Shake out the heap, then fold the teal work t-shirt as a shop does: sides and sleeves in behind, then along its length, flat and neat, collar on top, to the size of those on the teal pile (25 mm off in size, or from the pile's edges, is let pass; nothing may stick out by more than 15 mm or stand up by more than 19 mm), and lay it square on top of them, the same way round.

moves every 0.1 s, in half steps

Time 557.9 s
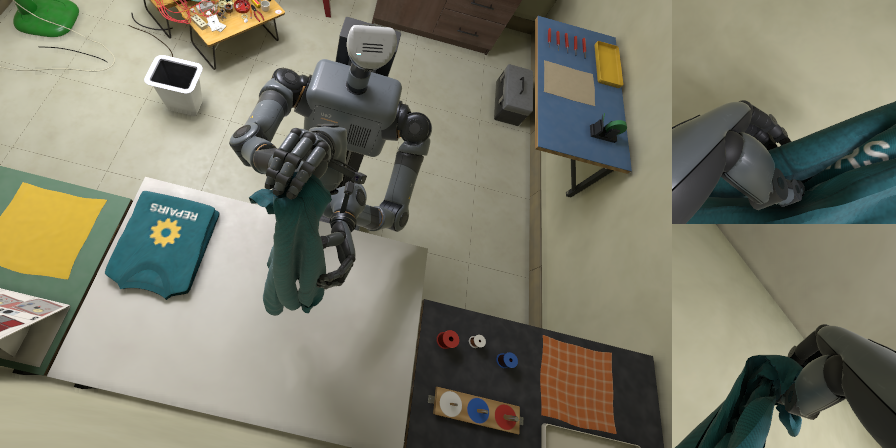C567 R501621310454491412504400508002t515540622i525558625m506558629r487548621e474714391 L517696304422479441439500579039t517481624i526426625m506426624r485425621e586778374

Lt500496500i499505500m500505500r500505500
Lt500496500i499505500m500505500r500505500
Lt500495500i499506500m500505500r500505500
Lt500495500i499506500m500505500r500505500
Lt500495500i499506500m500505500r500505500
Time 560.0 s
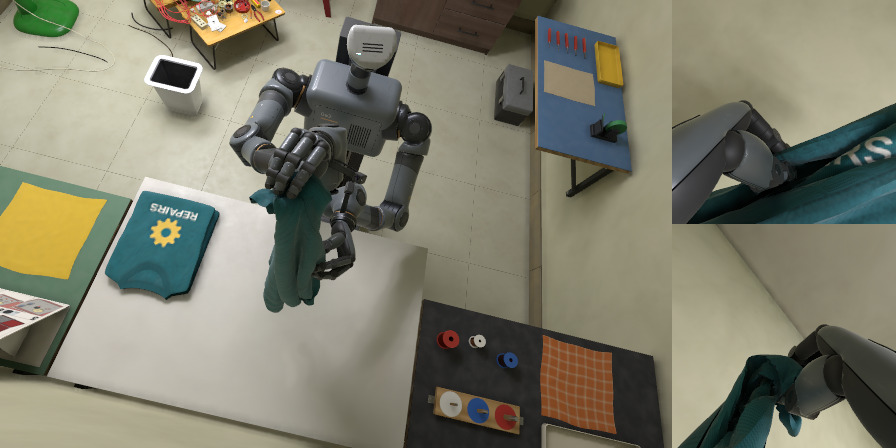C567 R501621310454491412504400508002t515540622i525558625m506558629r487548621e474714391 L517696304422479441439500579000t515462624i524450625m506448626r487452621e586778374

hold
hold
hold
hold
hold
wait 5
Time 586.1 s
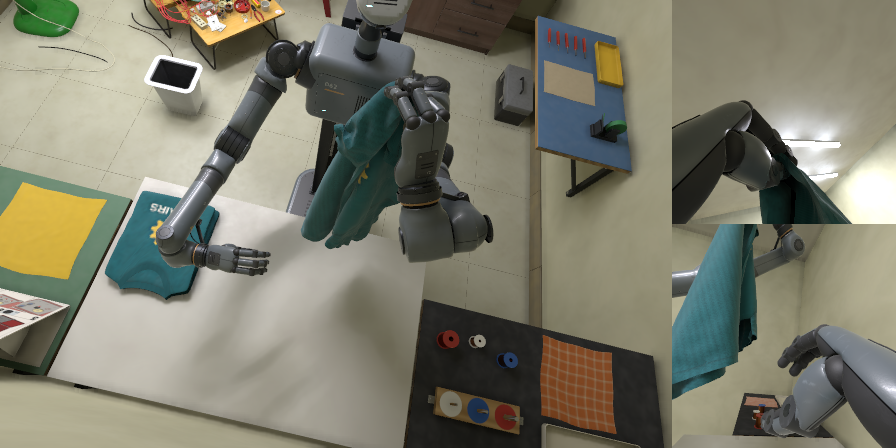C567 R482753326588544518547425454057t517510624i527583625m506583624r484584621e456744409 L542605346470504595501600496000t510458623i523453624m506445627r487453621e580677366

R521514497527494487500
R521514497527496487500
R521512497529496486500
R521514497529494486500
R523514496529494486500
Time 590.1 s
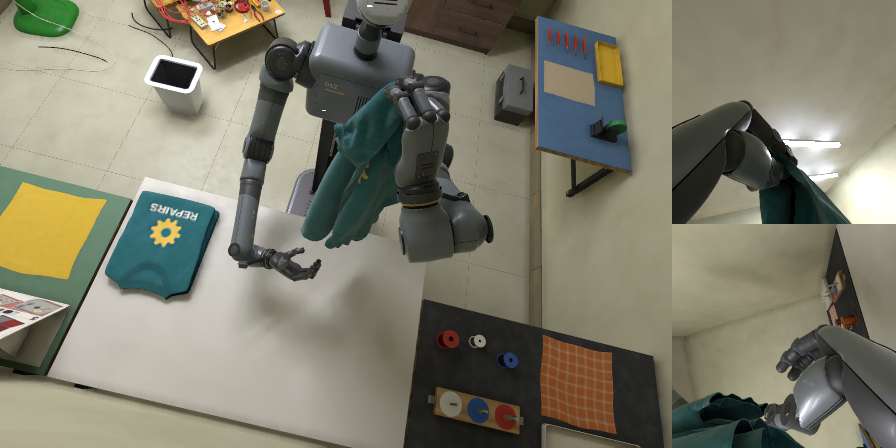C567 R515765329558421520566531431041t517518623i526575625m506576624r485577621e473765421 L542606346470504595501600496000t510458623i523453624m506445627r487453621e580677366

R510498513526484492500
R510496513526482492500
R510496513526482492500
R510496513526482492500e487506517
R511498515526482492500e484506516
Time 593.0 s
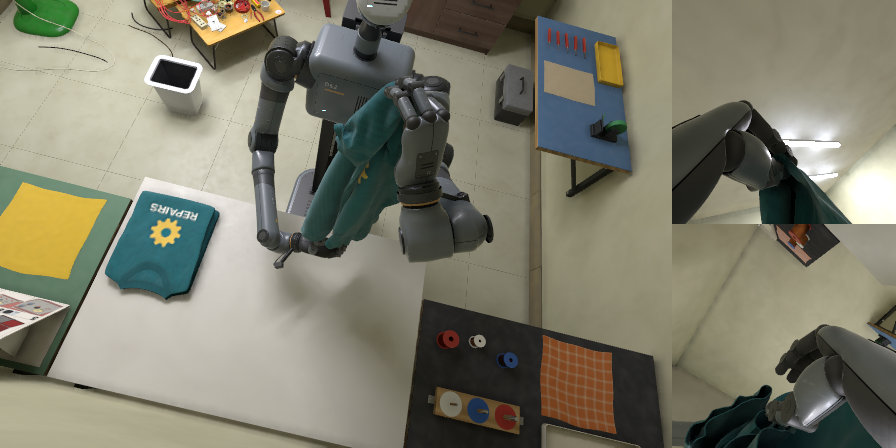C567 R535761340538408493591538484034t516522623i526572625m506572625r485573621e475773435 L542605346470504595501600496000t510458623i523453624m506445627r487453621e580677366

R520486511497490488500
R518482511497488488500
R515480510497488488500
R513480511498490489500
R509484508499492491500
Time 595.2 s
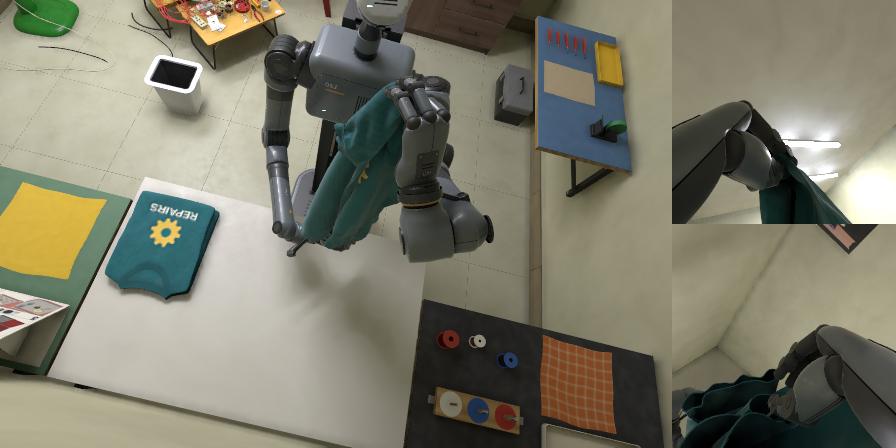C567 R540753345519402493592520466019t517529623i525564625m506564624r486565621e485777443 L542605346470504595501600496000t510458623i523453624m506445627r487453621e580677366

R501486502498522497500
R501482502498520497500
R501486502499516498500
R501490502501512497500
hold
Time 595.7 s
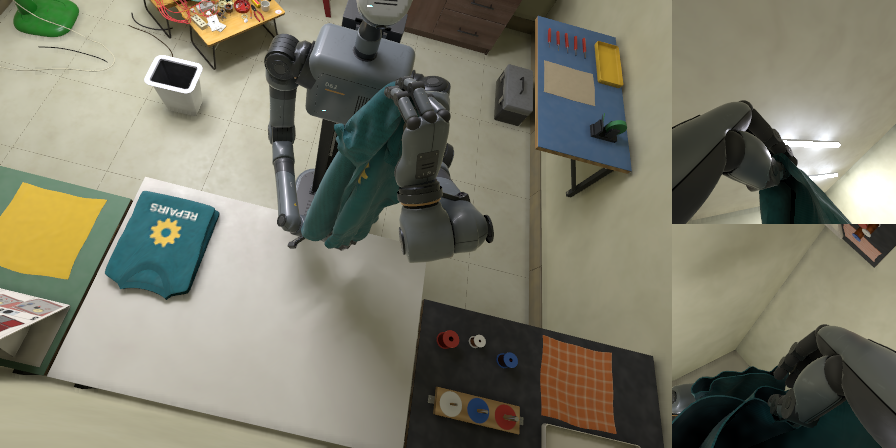C567 R540749345514401491585517450019t517529623i525564625m506564624r486565621e490779449 L542606346470504595501600496000t510458623i523453624m506445627r487453621e580677366

hold
R500500500
hold
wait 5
R500494500
R498486501
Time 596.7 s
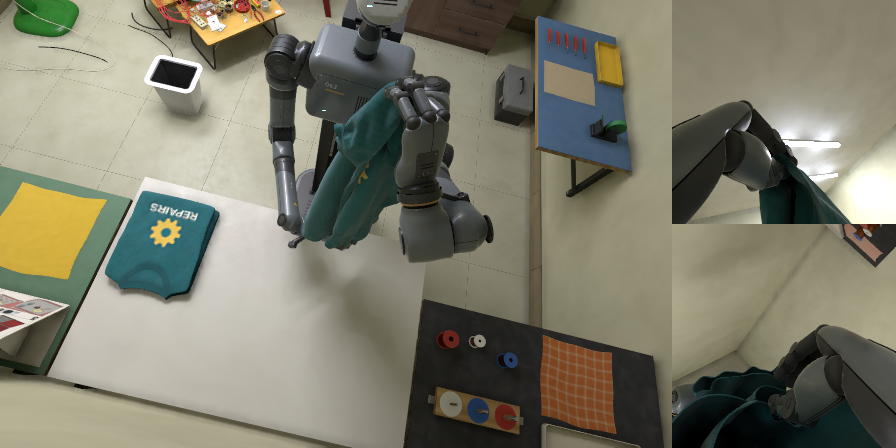C567 R540748345514401491585517450019t517529623i525564625m506564624r486565621e490779449 L542606346470504595501600496000t510458623i523453624m506445627r487453621e580677366

R500482500
R501484497
R501482497
R501482497
R503482498
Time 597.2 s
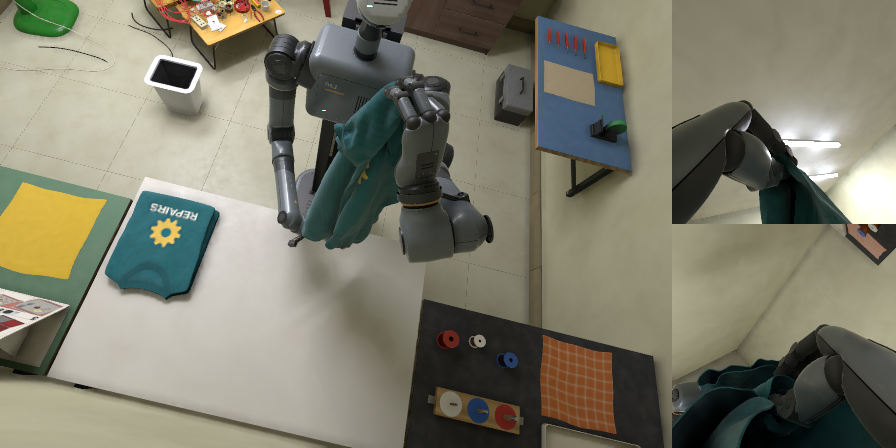C567 R540743344514401491585517450019t517529623i525564625m506564624r486565621e489779449 L542606346470504595501600496000t510458623i523453624m506445627r487453621e580677366

R503482498
R502482499
R502486499
hold
hold
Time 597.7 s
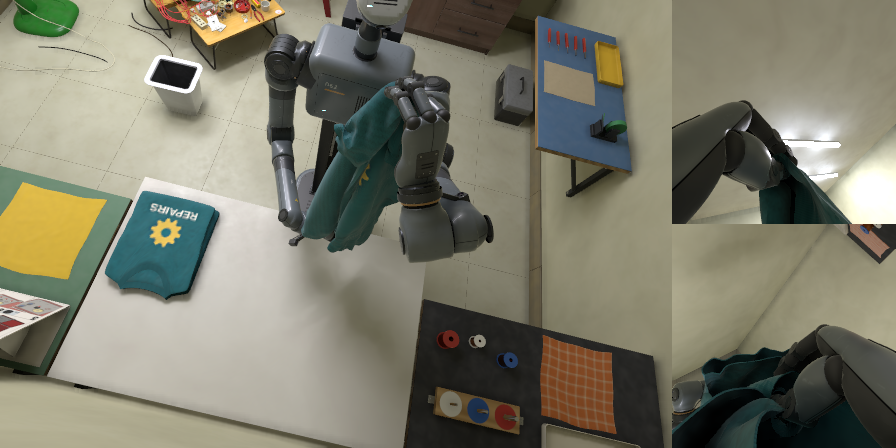C567 R541740343515401491585517450019t517529623i525564625m506564624r486565621e489779449 L542606346470504595501600496000t510458623i523453624m506445627r487453621e580677366

R501498502
hold
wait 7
Ri500499500r500497500
Rt500504500i500496500m500496500r501494500
hold
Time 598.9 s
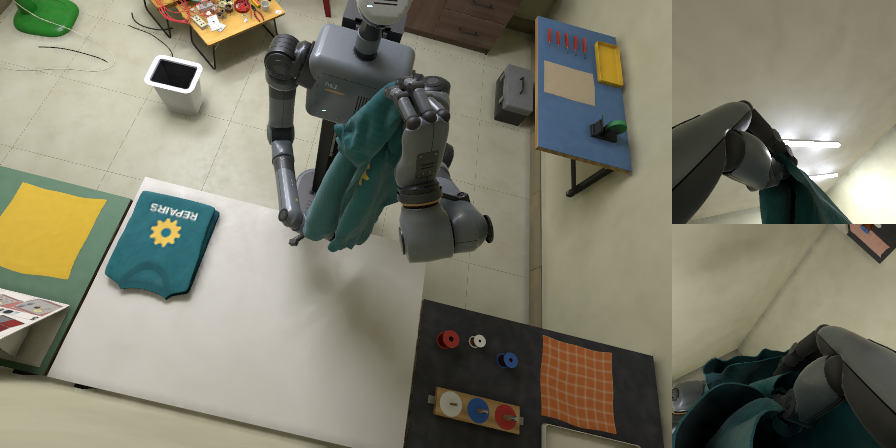C567 R541740344514401491585517450017t517530623i525563625m506563624r486562621e489779449 L542606346470504595501600496000t510458623i523453624m506445627r487453621e580677366

Ri500495500m500496500r501494500
Rt500503500i500495500m500496500r501494500
Rt500503500i500495500m500496500r501494499
Rt500503500i500495500m500496500r501494499
Rt500503500i500495500m500496500r501494500
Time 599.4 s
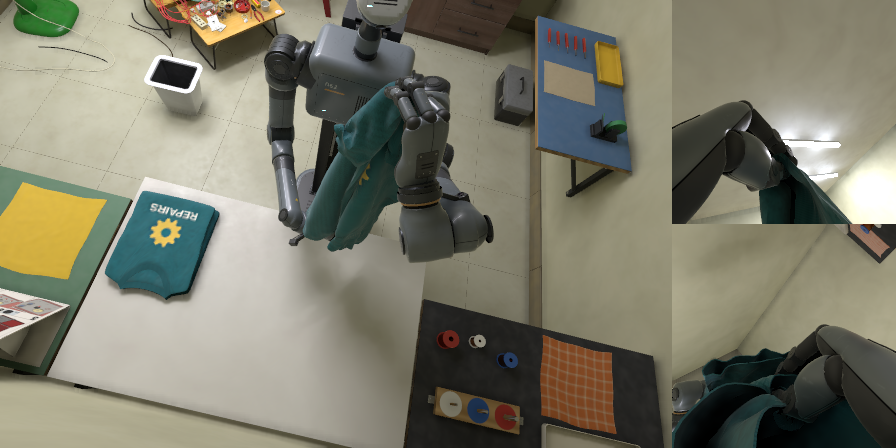C567 R541740344514401491585517450004t517535623i524556625m506557624r487552621e489779449 L542606346470504595501600496000t510458623i523453624m506445627r487453621e580677366

Rt500503500i499495500m500496500
Rt500504500i499494499m500496500r500497500
Rt500505500i499494499m500495500
Rt500506500m500495500
Rt500503499i500497499
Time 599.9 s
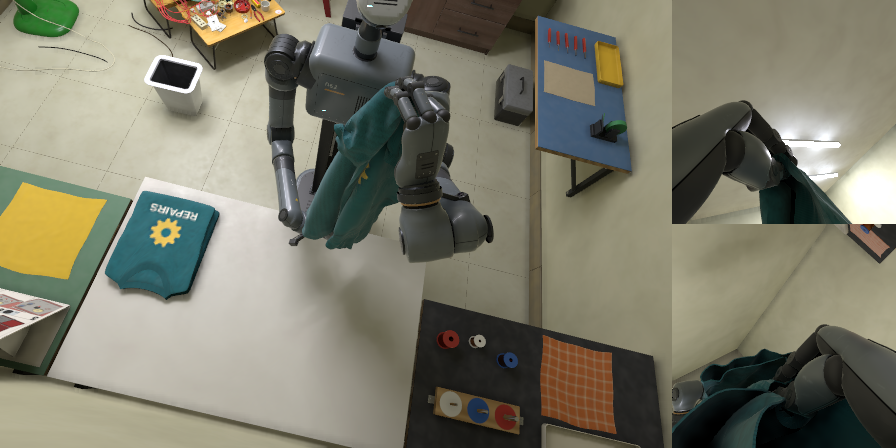C567 R541740344514401491585517450000t517536624i524552625m506552625r487548621e489779449 L542606346470504595501600496000t510458623i523453624m506445627r487453621e580677366

Rt502517494i499490496m500495497
Rt504533485i498481491m500490494
Rt507544475i498473486m500486492
hold
R500500500
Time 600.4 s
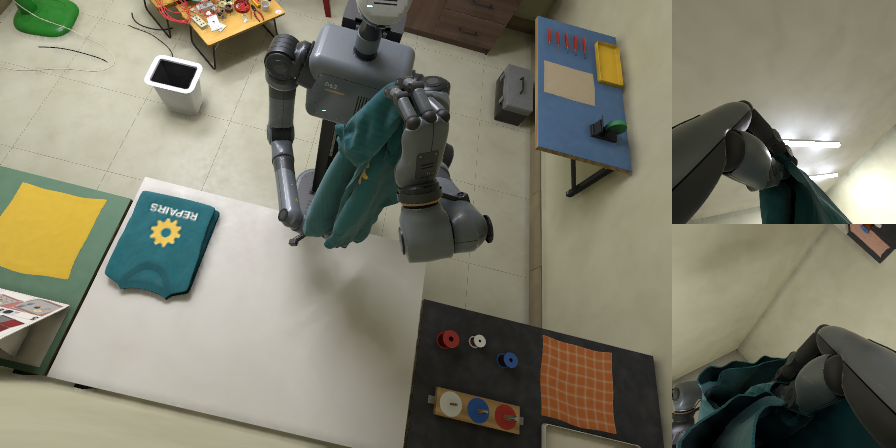C567 R540740344514401491585517450000t516539624i524550625m506550625r487548621e489779449 L542606346470504595501600496000t510458623i523453624m506445627r487453621e580677366

hold
hold
hold
hold
hold
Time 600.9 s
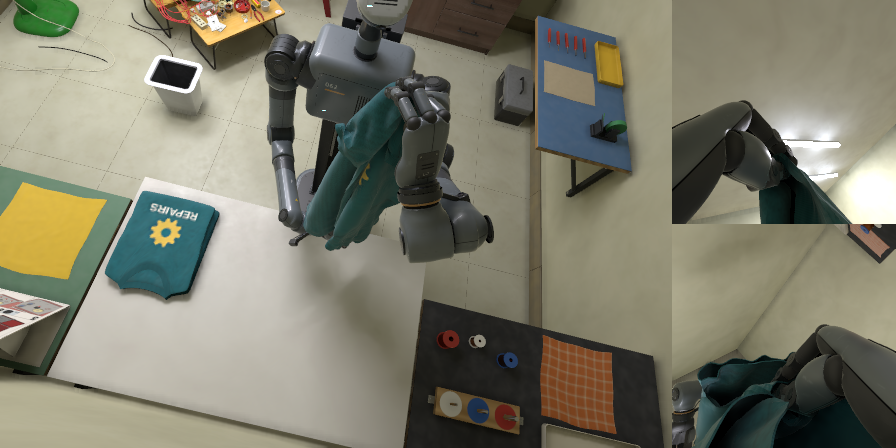C567 R541740343514401491585517450000t516539623i524550625m506550625r487548621e489779449 L542606346470504595501600496000t510458623i523453624m506445627r487453621e580677366

hold
hold
hold
hold
hold
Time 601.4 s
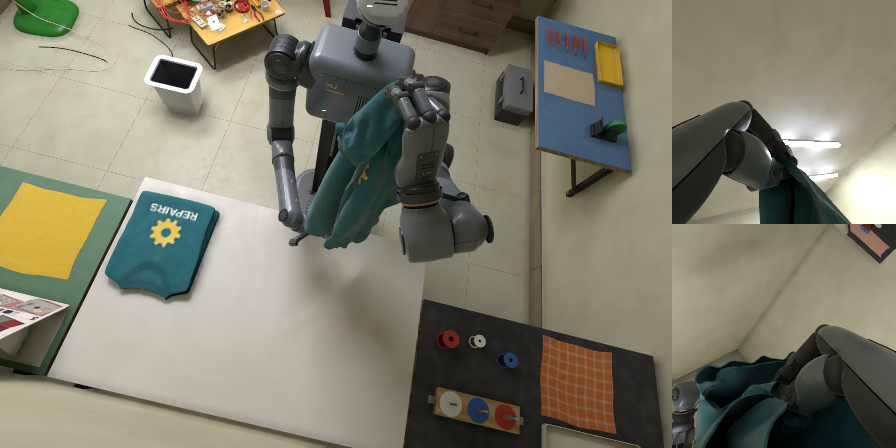C567 R541740343514401491585517450000t516539623i524550625m506550625r487548621e489779449 L542606346470504595501600496000t510458623i523453624m506445627r487453621e580677366

hold
hold
hold
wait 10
R495498487499506503500 L500500500500498500500
R490498471497512506500 L500502500500496500500
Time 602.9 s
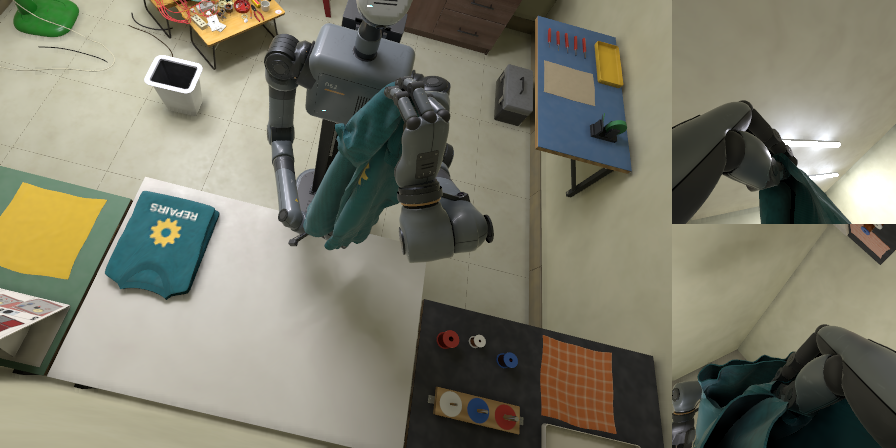C567 R540740342515402491584518449000t516539623i524550625m506550625r487548621e489779448 L542606346470504595501600496000t510458623i523453624m506445627r487453621e580677366

R485496458496518509500 L502502499500494500500
R479496447497522511500 L503504498500494500500
R476494449497524511500 L504506500500492500500
R472494456497524511500 L504504500500492500500
R472496463497524511500 L504504500499492498500
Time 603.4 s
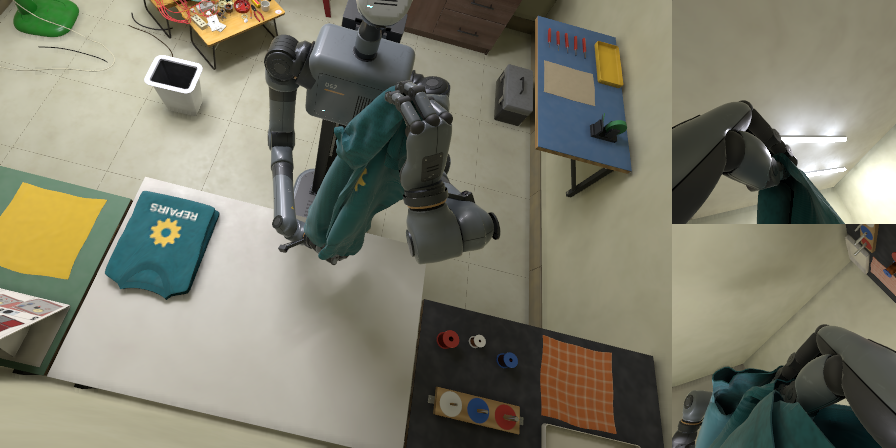C567 R536739331522403491572522434000t515540623i524550625m506551625r487548621e490777441 L542607345464504593501600496000t510458623i523453624m506445627r487453621e580683364

R470494469497524511500 L504506500499492498500
R471492477499524510500e491498496 L506506499498492501500
R469492486496522509500 L507506496498490501500
R464494493495520507500 L507506496499488498500
R457494497494518506500t508541477 L510506497499486498500
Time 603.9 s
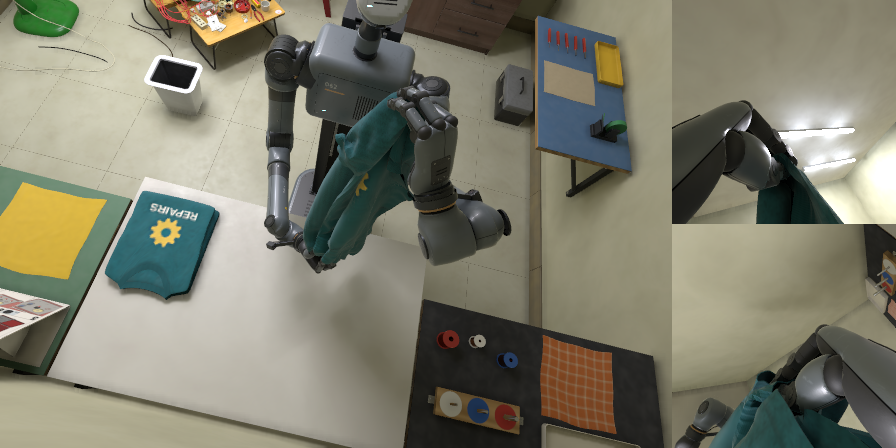C567 R526737324530405489552526418000t515539623i524549625m506551625r487548621e489776440 L543609344455506589503600495000t511458623i523453624m506445627r487453621e583688363

R446492503494516506500 L514506496500484500500
R439492507494516506500 L513508495498482501500
R433492508494516506500 L514508492497482499500
R429490509492516507500 L515508494499482498500
R430490510492516507500 L517508493499482498500
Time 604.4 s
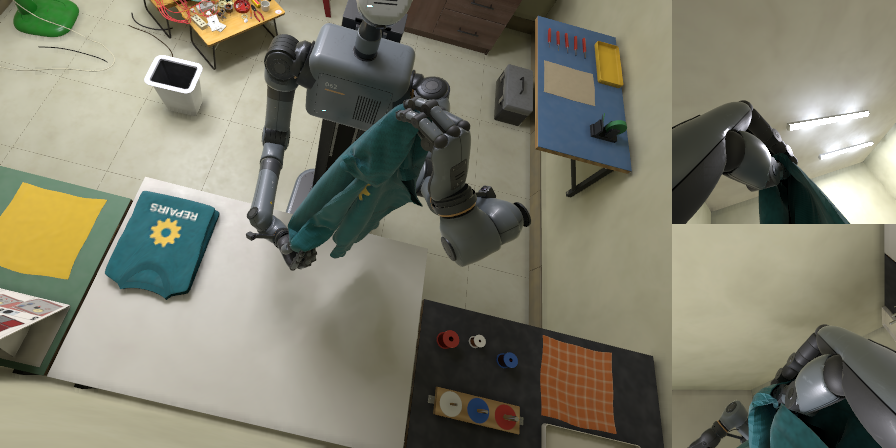C567 R509735325534407490537523410000t515540623i524549625m506551625r487548621e485777443 L547611342441507581504600494000t510458623i523453624m506445627r487453621e587694361

R431490512494518506500 L519510494497484499500
R436488514495518507500 L519510494497484499500
R442484515494516510500 L519510494499484498500
R444482516495516515500e465500515 L520510495498482497500
R447478516497516518500 L522512494498482497500
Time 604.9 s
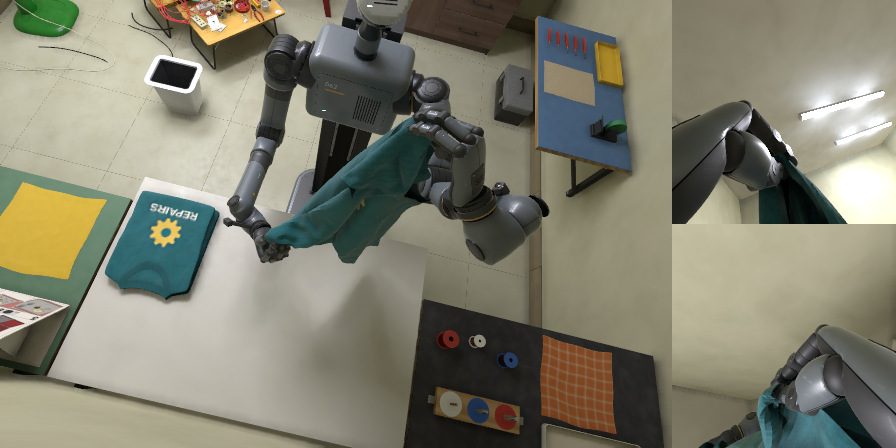C567 R492732329541410489520521404000t515540623i524549625m506551625r487548621e479777447 L552614340429510570507600493000t510458623i523453624m506445627r487453621e594700360

R446474519498516520500e448492523 L522514494496484498500
R447472521499516522500 L524514493496484498500
R450470522499516522500 L525514495498484497500
R453466522498516520500 L527514494498484497500
R455462521498516520500 L528516493498482497500
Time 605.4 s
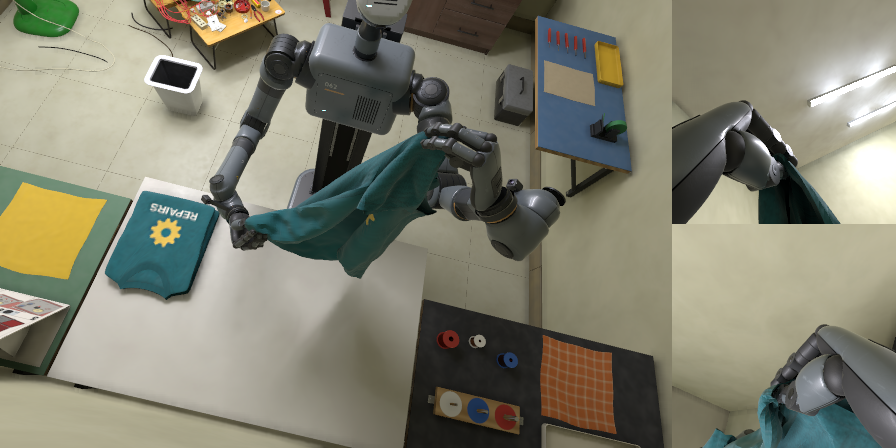C567 R480725333555418483503522402000t514540623i524549625m506551625r487548621e466775454 L557618337420513559511599493000t510458622i523453624m506445627r487453621e601705360

R457462522498516520500 L529516495496482498500
R460462523498516520500 L528518493496484498500
R465460523498516520500 L527520494497484495500
R466456522497514523500 L528522496499482494500
R469454522500510523500 L532522495499482494500
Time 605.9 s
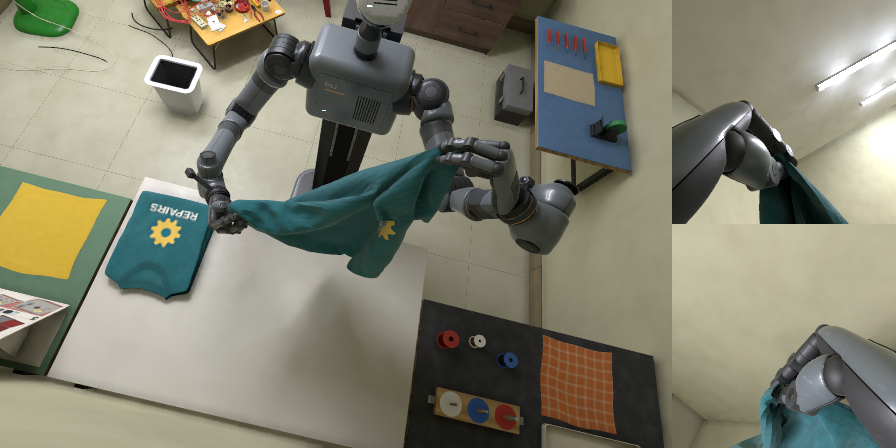C567 R468714339569432475482518403000t514540623i524549624m506551625r487548621e454769461 L565624335411518543517598492000t510457622i523453624m506444627r487453621e609711361

R470450524500508523500 L534526494496482493500
R472446523501510525500e436450525 L534528494496482493500
R473442525501510525500e435442528 L534530494498482492500
R475440526500508523500e443440528 L534532494498482492500
R480438525500510523500e450438526 L534532494498482492500
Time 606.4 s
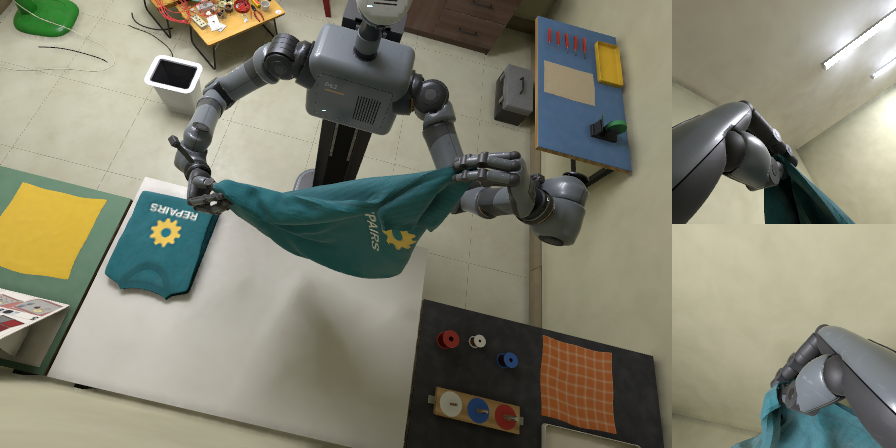C567 R461699346580449468471513405000t514540623i524549624m506551625r487548621e437755468 L574633332407525526525597494000t510457622i523453624m506444627r487453621e619717364

R483438523500510523500e454436524 L532532495498482492500
R490438522500508523500 L529532495498482492500
R493438520501508525500 L525532495499484494500
R498438517498508524500 L520530495499486494500
R500438516495508524500 L519528496498488492500
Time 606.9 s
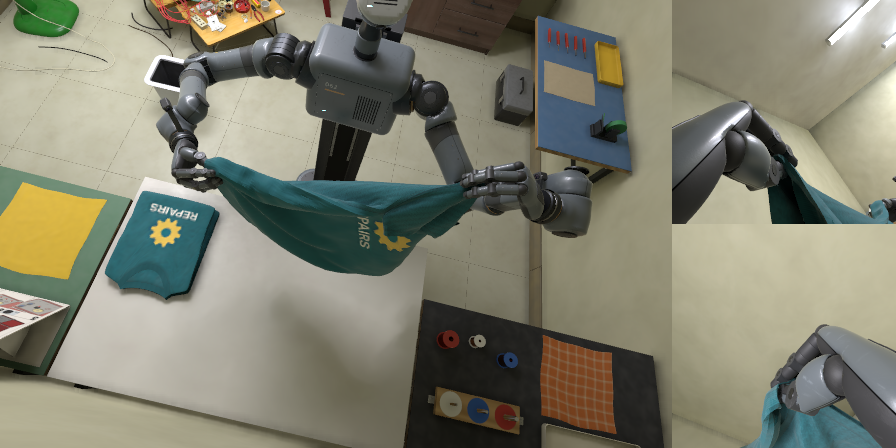C567 R458683351587469461460504408000t514540623i524549624m506552625r487548621e426737474 L582642330406532511532595497000t510457622i523453624m506444627r487453621e626724368

R502440515495506524500 L519528496499490491500
R501440513496506525500 L518528495500490493500
R501438513495506524500 L516528496500490493500
R502436515495506524500 L512528497500490493500
R502434515495506524500e488448500 L512528497499490494500
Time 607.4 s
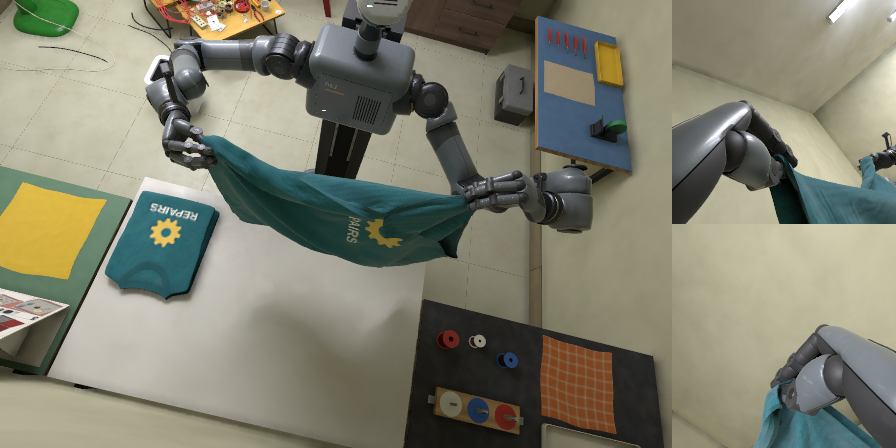C567 R459669354589486457456492411000t514540623i524549624m506552625r487548621e422723474 L586649329407538502538593500000t510457622i523453624m506444627r487453621e631728372

R503436512495506524500e490450499 L510528497498492492500
R502450511497504518500 L508522498499494494500
R501466506498504513500 L504514500500494496500
R499484503
R499494503499500503500 L500500500
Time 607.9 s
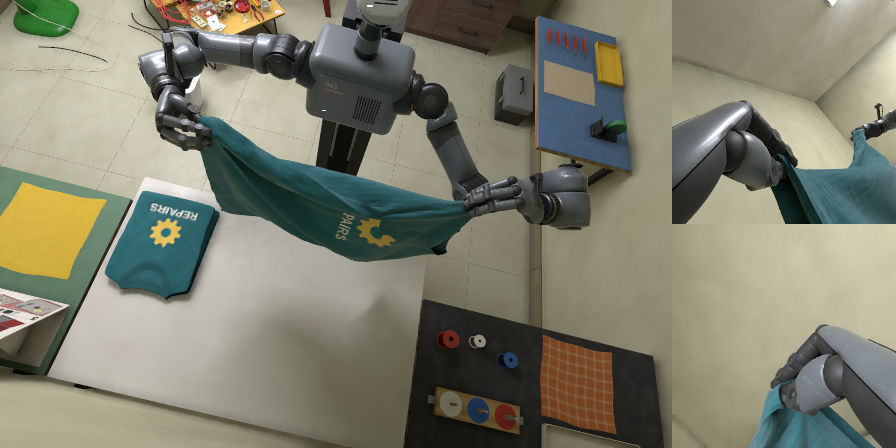C567 R459656357589500454454482413000t514540623i524549624m506552625r487548621e420714473 L588655328410542496542591502000t510456622i523453624m506444627r487453621e633731375

hold
hold
R500500500
hold
hold
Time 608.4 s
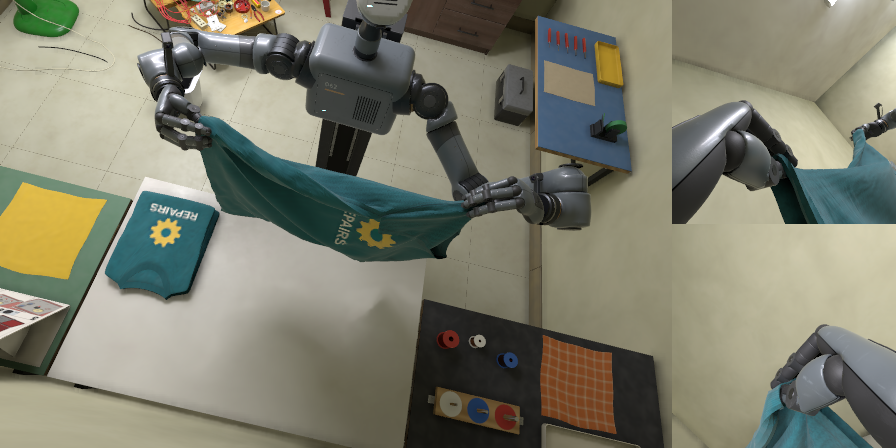C567 R459656357589500454455481413000t514541623i524549624m506552625r487548621e420715473 L588655328410542496542591502000t510456622i523453624m506444627r487453621e633731375

hold
hold
hold
hold
hold
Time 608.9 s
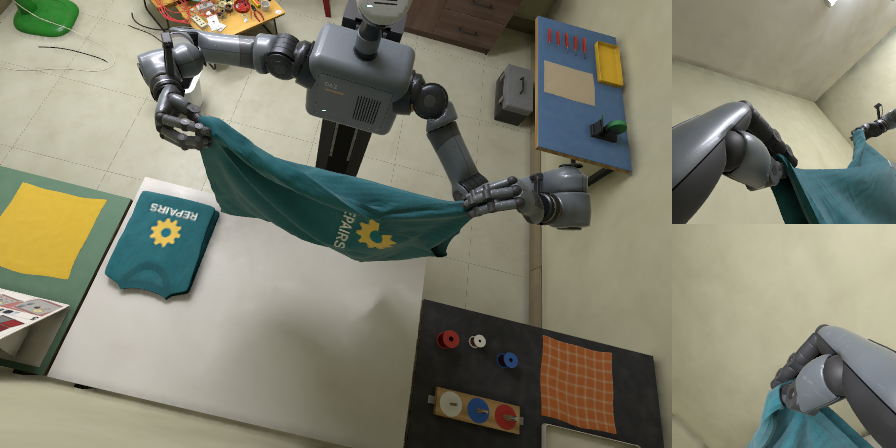C567 R459656357589500454455481413000t514541623i524549624m506552625r487548621e420715473 L588655328410542496542591502000t510456622i523453624m506444627r487453621e633731375

hold
hold
hold
hold
hold
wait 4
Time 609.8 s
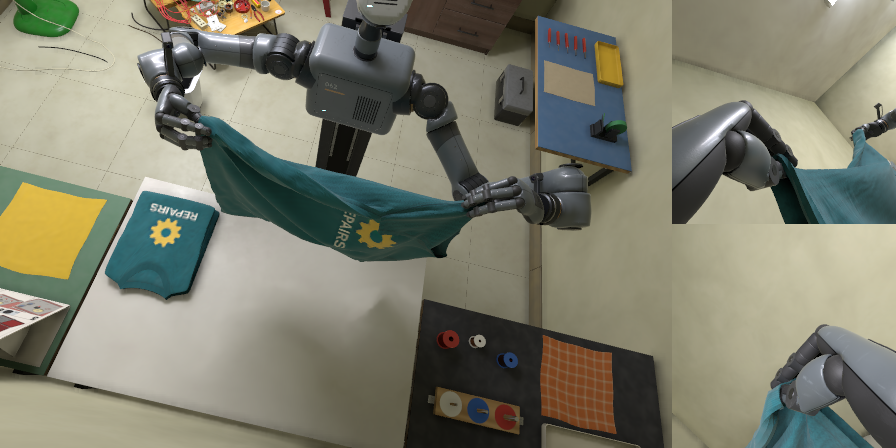C567 R459656357589500454455481413000t514541623i524549624m506552625r487548621e420715473 L588655328410542496542591502000t510456622i523453624m506444627r487453621e633731375

R497500502 L503500501
R494500501 L506500499
R492498502 L508500498
R492500502 L509498499
R492500502 L509498499
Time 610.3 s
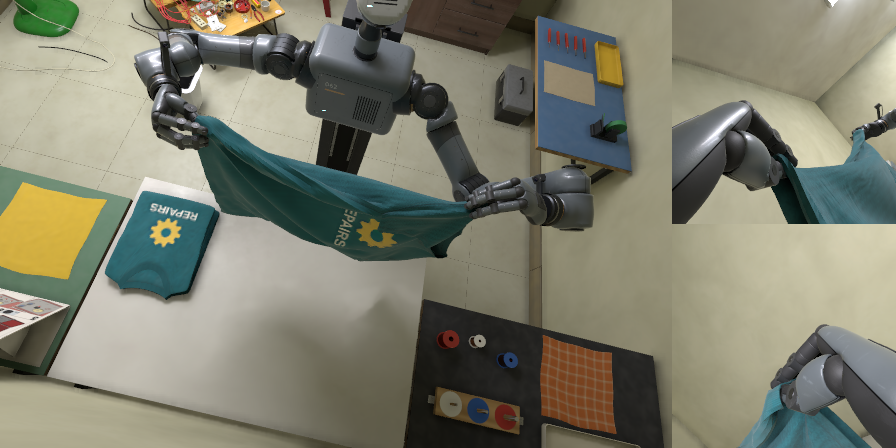C567 R457656357589500454455481413000t514541623i524549624m506552625r487548621e420716473 L590655327410542496542591502000t510456622i523453624m506444627r487453621e634730375

R495500503 L507498500
R497498502 L504500500
hold
hold
hold
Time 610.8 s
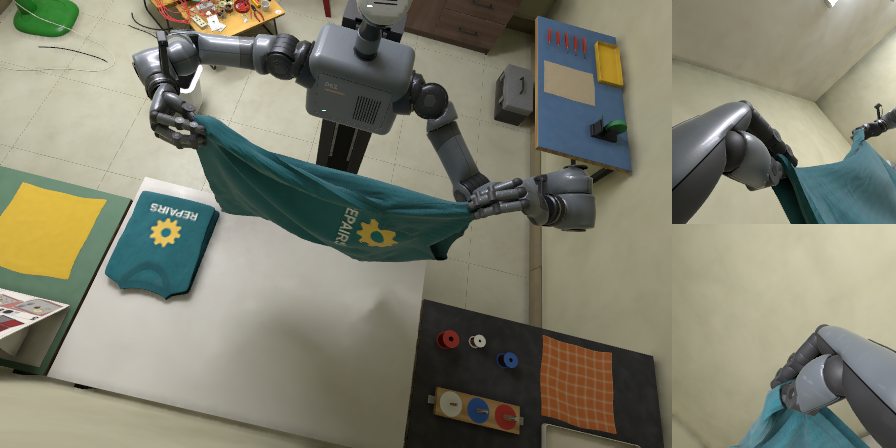C567 R457656357589500454455481413000t514541623i524549624m506552625r487548621e420716473 L591655327410542496542591502000t510456622i523453624m506444627r487453621e634730375

hold
hold
hold
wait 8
R498500501 L503498501
R497500502 L504498500
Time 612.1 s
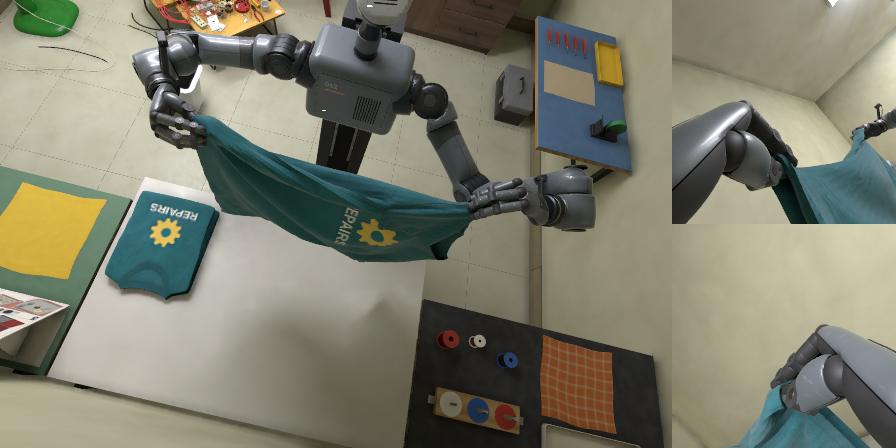C567 R456656357589500454455481413000t514541623i524549624m506552625r487548621e420716473 L591655327410542496542591502000t510456622i523453624m506444627r487453621e634730375

R495500503 L507500500
R492500502 L507500500
R492500502 L506500499
R492498502 L506498499
R495498503 L506498499
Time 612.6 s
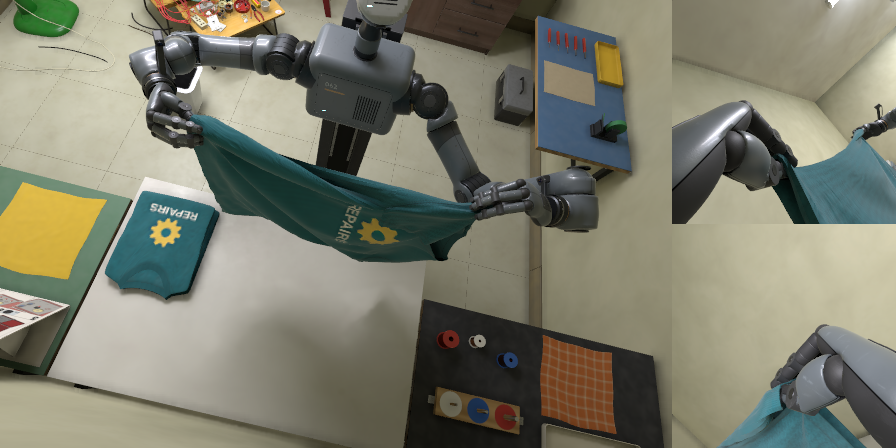C567 R455656358589500454455481413000t514541623i524549624m506552625r487548621e420718472 L592655327410542496542591502000t510456622i523453624m506444627r487453621e634729375

R495500503 L507500500
R495500503 L507500500
R492500502 L506500499
R492500502 L506500499
R494498501 L508500498
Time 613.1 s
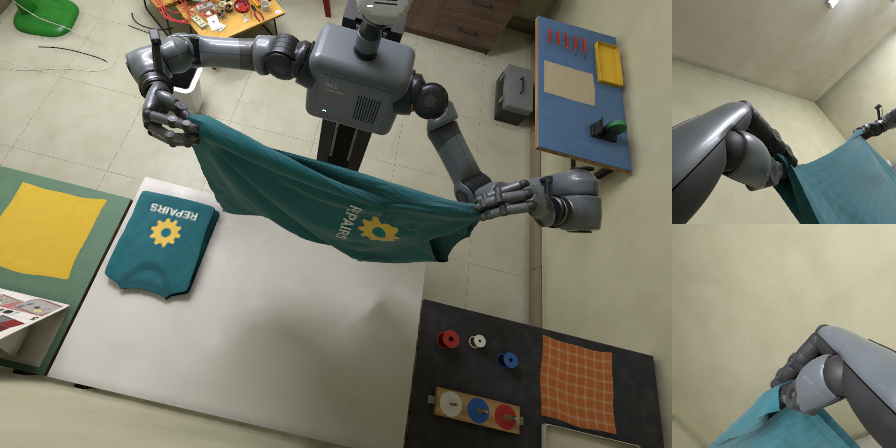C567 R453656358589500454455481413000t514540623i524549624m506552625r487548621e420719472 L594655326410542496542591502000t510456622i523453624m506444627r487453621e635729375

R503498501 L498498501
L495498503
hold
hold
hold
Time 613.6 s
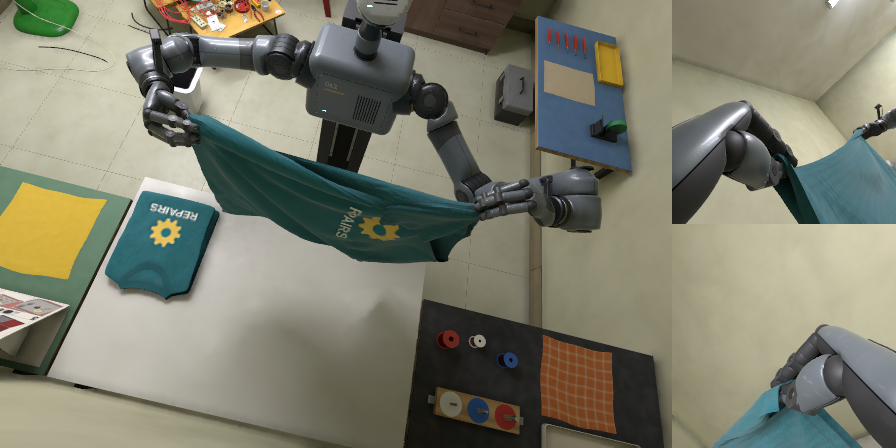C567 R453656358589500454455481413000t514540623i524549624m506552625r487548621e420719472 L594655326410542496542591502000t510456622i523453624m506444627r487453621e634729375

hold
R500500500
hold
hold
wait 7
R503498512503498501500 L505500513
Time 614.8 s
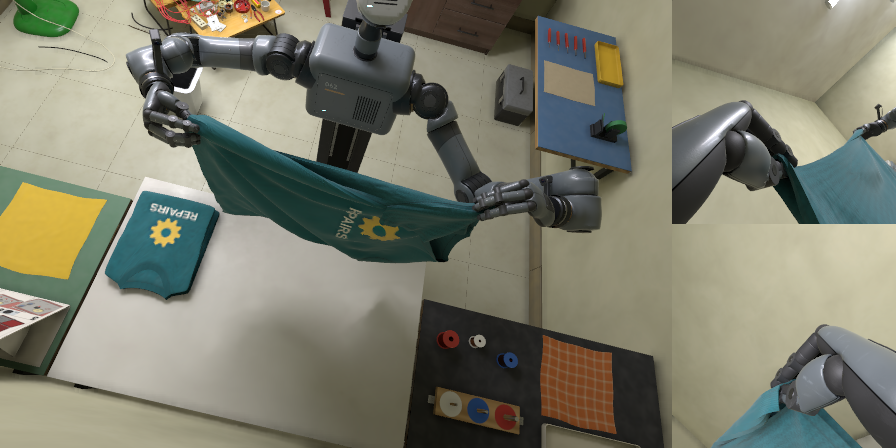C567 R453656358589500454455482413000t514540623i524549624m506552625r487548621e420718472 L594655327410542496542591502000t510456622i523453624m506444627r487453621e634729375

R508498526505496501500 L509500527501498497500
R514500540505494501500 L514498540
R516500548506492503500 L517498550500500496500
R516498548508490502500 L516500553501500495500
R515500547509490504500 L516500548501498495500
